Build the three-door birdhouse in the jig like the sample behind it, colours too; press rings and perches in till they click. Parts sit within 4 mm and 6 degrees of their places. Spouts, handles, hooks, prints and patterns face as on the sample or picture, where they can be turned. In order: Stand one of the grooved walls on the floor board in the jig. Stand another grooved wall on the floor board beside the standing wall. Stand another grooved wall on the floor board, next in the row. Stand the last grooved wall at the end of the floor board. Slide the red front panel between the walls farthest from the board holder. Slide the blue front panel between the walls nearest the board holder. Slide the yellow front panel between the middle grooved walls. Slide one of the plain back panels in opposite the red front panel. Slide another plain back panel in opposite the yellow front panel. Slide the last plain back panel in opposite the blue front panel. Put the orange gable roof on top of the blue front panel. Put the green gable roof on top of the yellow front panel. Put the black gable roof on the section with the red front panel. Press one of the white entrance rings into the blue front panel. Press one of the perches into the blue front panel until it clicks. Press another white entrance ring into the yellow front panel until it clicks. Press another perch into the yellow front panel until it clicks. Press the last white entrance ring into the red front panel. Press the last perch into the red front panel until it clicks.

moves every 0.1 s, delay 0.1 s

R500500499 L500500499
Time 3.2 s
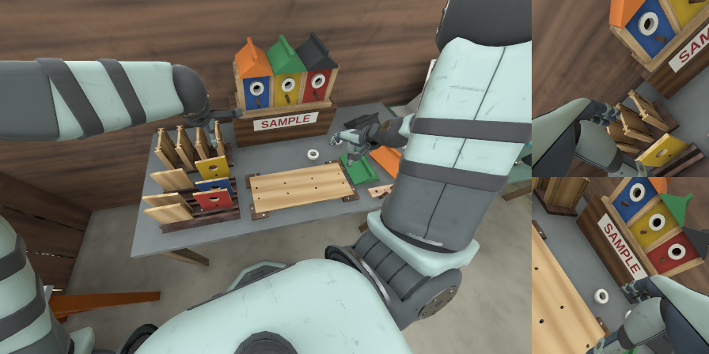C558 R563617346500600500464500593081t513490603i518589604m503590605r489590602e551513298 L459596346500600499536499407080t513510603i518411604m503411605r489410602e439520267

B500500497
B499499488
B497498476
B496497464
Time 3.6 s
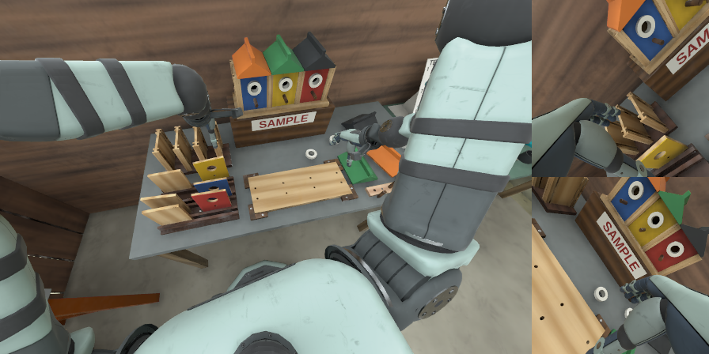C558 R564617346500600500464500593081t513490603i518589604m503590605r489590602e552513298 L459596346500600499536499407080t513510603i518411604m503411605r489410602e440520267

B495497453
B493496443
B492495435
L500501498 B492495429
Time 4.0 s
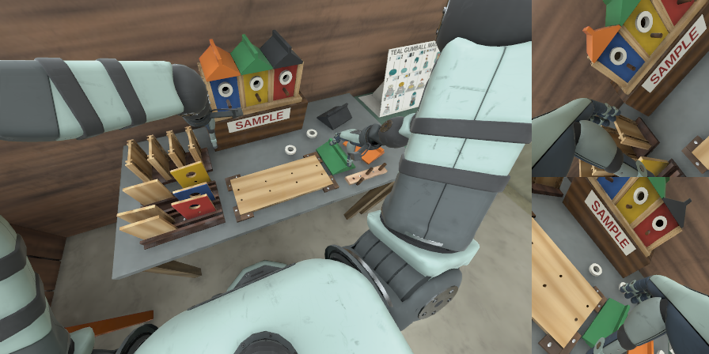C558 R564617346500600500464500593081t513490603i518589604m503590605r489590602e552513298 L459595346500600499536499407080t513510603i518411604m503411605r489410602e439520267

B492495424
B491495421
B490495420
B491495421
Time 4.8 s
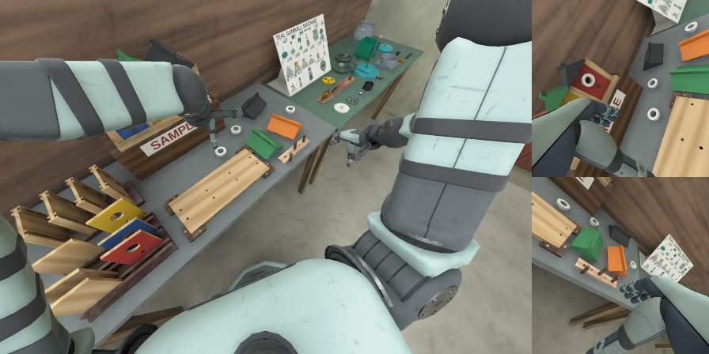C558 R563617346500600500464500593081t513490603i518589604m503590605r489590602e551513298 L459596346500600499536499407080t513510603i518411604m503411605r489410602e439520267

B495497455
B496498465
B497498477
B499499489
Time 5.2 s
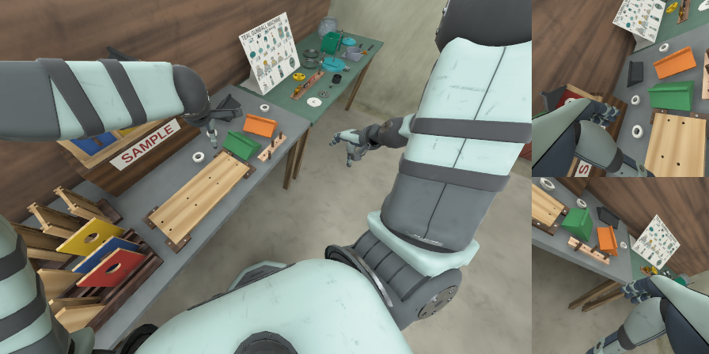C558 R563617346500600500464500593081t513490603i518589604m503590605r489590602e551513298 L459596346500600499536499407080t513510603i518411604m503411605r489410602e439520267

hold
hold
hold
hold
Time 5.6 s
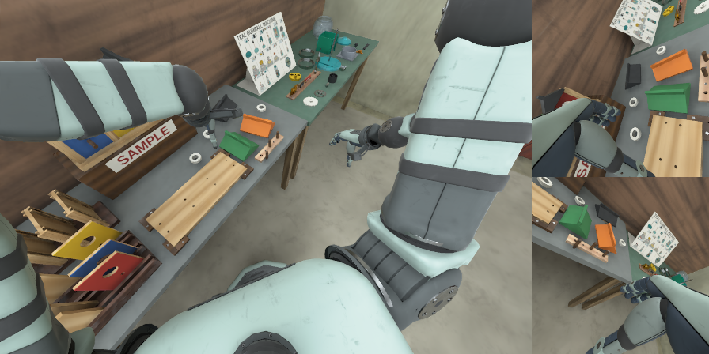C558 R563617346500600500464500593081t513490603i518589604m503590605r489590602e552513298 L459596346500600499536499407080t513510603i518411604m503411605r489410602e439520267

hold
hold
hold
hold
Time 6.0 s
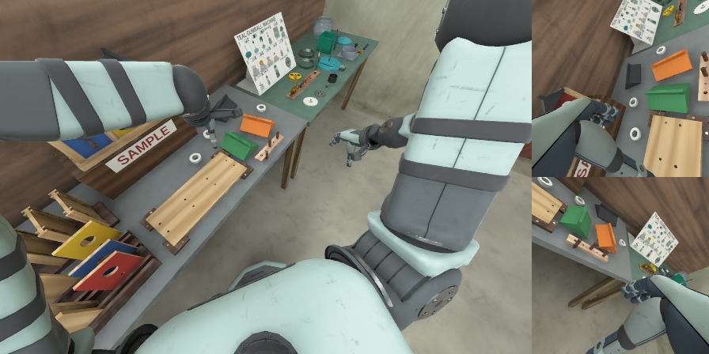C558 R563617346500600500464500593081t513490603i518589604m503590605r489590602e551513298 L459596346500600499536499407080t513510603i518411604m503411605r489410602e439520267

hold
Li501500500r500513501
Li502500500m501500500r500537494
Lm502500500r502552471
Lr502540456
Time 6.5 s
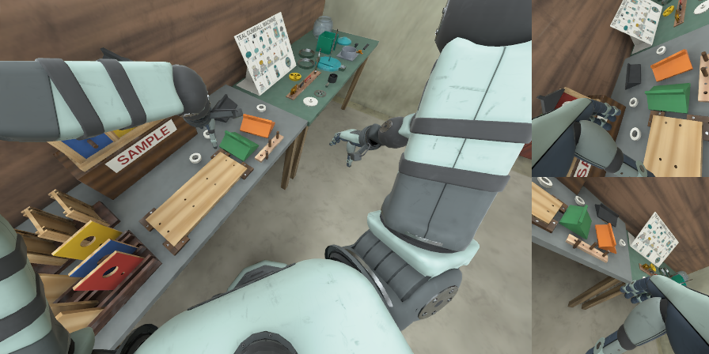C558 R563617346500600500464500593081t513490603i518589604m503590605r489590602e551513298 L459596346500600499536499407080t513510603i519411604m504411605r489437600e439520267

hold
hold
Lr500501494
Rt500501500i500499500m500499500r500499500 Lt500499500i500504501m500501500r500500496
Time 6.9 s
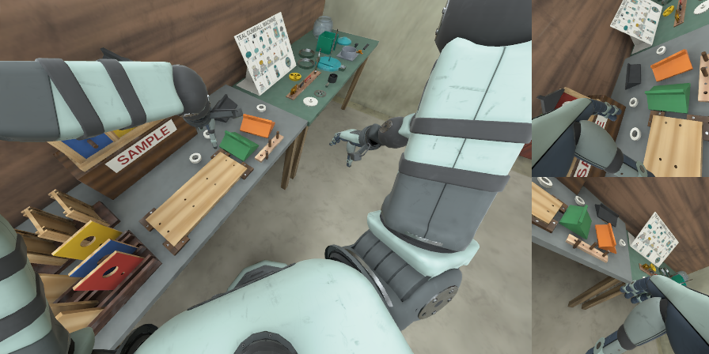C558 R563617346500600500464500593081t513490603i518589604m503590605r489590602e551513298 L459596346500600499536499407080t513511603i520411604m505411605r491467559e439520267

R497501500500498501500t500504501i500496501m500496500r500496500 L493502496500502501500t500496501i500507501m500504500
R493501501501494501500t500507501i500493501m500492500r500492500 L484504493500504502500t500493501i500510501m500508500
R488501502502490502500t500510501i500491501m500490500r500490500 L471506489501506503500t500491501i500510500m500510500
R484501503502486503500t500511500i500490500m500489500r500490500 L460508486501509504500t500489500i500510500m500511500
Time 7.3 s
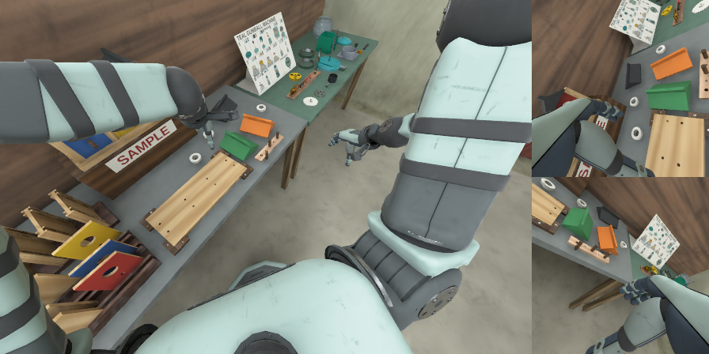C558 R561618346499600501459499591076t513495604i518583605m503584605r490584602e553514299 L455597344498600499532500405074t513505604i520420606m505417605r491467556e434519265

R481502505502484504500t500511500i500490500m500489500r500490500 L453509483501511505500t500489500i500510500m500511500
R479502506502483504500t500511500i500489500m500489500r500489500 L450510482501512505500t500489500i500510500m500511500
R479503506502482504500t500511500i500489500m500489500r500489500 L449510482501512505500t500489500i500511500m500511500
R479503505502481504500t500511500i500489500m500489500r500489500 L449511481500511505500t500489500i500505500m500511500
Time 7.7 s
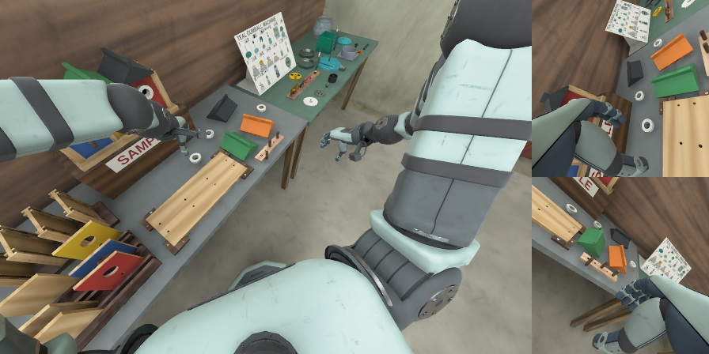C558 R553618349493600503439494579048t513509605i518569606m503570605r490570602e557517302 L435600337491600502516503401047t513492605i520433606m505430605r491467556e417519256

R480503505502482504500t500510500m500490500r500490500 L449511481500511506500t500491500i500505500m500505500e460510474
R480502506502482505500t500508499i500495499m500498499r500494500 L449510482501512506500t500497500m500505500
R479502506502482505500t500498500i500499500m500499500r500499500 L448511482501512506500t500497500
R479502506502482504500t500499500i500497500m500498500r500498500 L449511481501512506500t500495499i500504499m500504499
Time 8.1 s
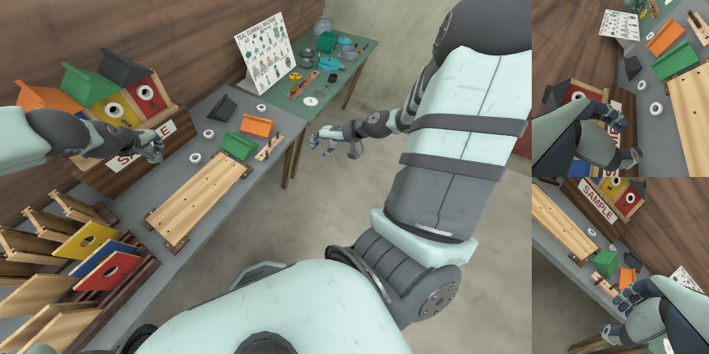C558 R545619352486599502421487560028t513520604i518560605m503561605r490559602e561522306 L413605330484599505499505400031t513483605i520439606m505439605r491467556e401523244

R479503506502482504500t500503500i500498500m500499500 L449511481500512506500t499500500i500501500m500501500
R480503506502482505500t502522494i500489497m500495498 L449510481500512506500t499500500
R480503506503482505500t500501500i500499500m500498500 L449511482501512505500t500501500
R480503506503482504500t500496501i500502501m500499501 L450511482501512505500
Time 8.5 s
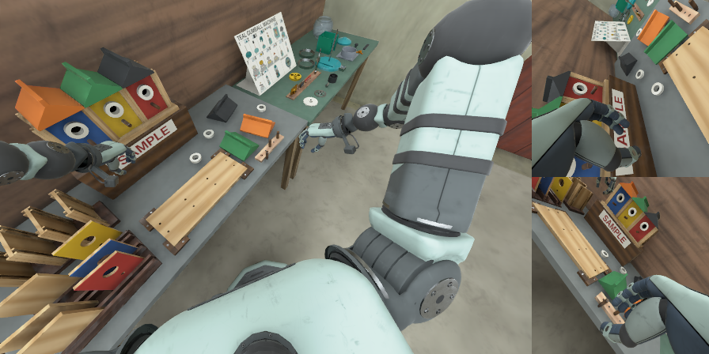C558 R536620355479598501409480536014t513529602i518553604m503557604r490558602e562528312 L392609323477597509481505402028t512481604i520441605m505441605r491467556e390530232

R479503506502482504500 L449511481501512506500e482520477
R479503507502482504500 L449510481501512506500e485520480
R480503507502482505500 L449511481500512506500e488518485
R480503506502481505500 L449510482500512506500
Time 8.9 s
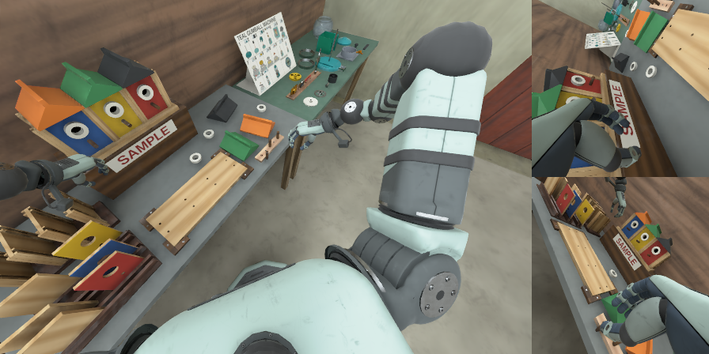C558 R526621358474597498404474510024t513521604i518558606m503558605r490558602e562537317 L370613315472595515464504407028t512481604i520441606m505441605r491467556e384538223

R480503506502481504500e505526513 L449511482501512506500
R479503507502482504500e506528511 L450511482501512506500
R481502506502484504500e505529511 L453510482501511505500
R483502505502485504500e504529509 L458510484501510505500
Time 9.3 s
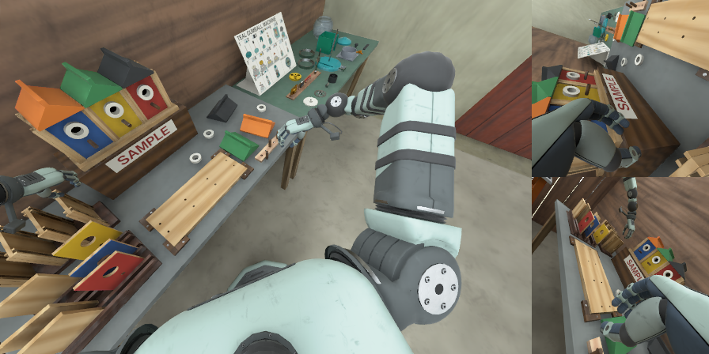C558 R517622360470595492406469483024t513521604i518558606m503558605r490558602e564548322 L348618308468592522448502415028t512481604i520441606m505441605r491467556e381545222

R487502504501488503500 L470511489501507504500
R492502503501492502500 L485513494
L495510497
R499500499 L500504499500500500500
